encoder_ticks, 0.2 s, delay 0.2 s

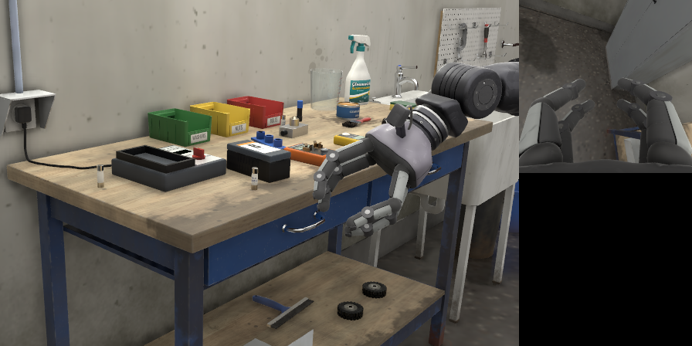R joints 24 102 144 -1 -37 62, 893 -372 170, 73 -33 -61, -9 -92 39, 46, tips 18 -36 147, 18 26 147, -18 26 147, -18 -26 147. Torso joints 889. Camera 1576 50 453, -74 -61 -29, -64 77 3
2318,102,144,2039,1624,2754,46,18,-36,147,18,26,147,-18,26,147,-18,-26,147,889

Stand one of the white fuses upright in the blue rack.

2394,106,147,2004,1757,2886,19,18,-20,144,18,8,142,-18,8,142,-18,-8,142,889
